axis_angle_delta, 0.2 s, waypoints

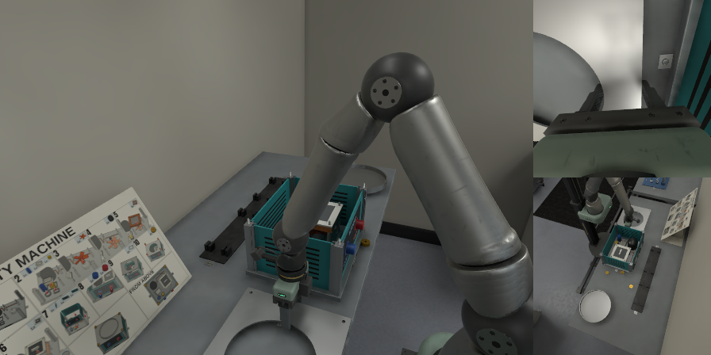R 416 -71 19, 0 0 -100, 3 -100 0, 67. Base. Camera 186 468 671, 41 -80 -44, -90 -44 -5

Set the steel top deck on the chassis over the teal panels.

position: 0.1 0.0 0.8; rotation: -1.00 0.04 0.00 1.7; gripper: 5.7
base: 0.0 0.0 0.0
